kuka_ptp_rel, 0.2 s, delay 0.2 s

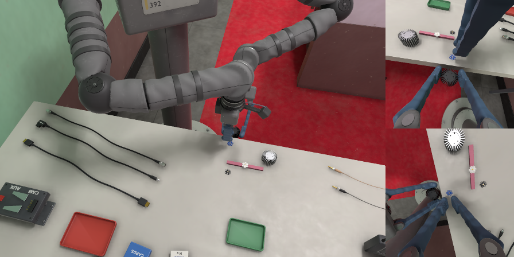R joints 72 8 -88 93 -144 111 -9, 448 67 49, 0 0 -100, 85 -53 0, 9. L joints 53 54 -104 134 12 -66 95, 411 106 -4, 63 -39 -67, -53 -85 0, 44. Camera 913 -186 820, -55 16 -82, 31 95 -2

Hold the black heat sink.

R: GRIP(9.4)
L: PTP_REL {A1 0.10, A2 -0.38, A3 0.27, A4 -0.13, A5 0.56, A6 -0.47, A7 0.15}
L: GRIP(33.9)
